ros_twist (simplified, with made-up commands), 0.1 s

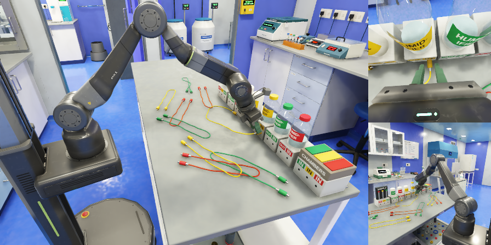R 711 -279 55, 46 -9 -88, -19 -98 -1, 27. Base. Camera 125 -812 547, 37 77 -53, 90 -44 -2

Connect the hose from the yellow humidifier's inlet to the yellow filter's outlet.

twist: {linear: {x: -0.010, y: 0.157, z: 0.093}, angular: {x: 0.00, y: -0.01, z: -0.41}}
gripper: {position: 0.016}
cmd_vel: {linear: {x: 0.000, y: 0.000}, angular: {z: 0.00}}
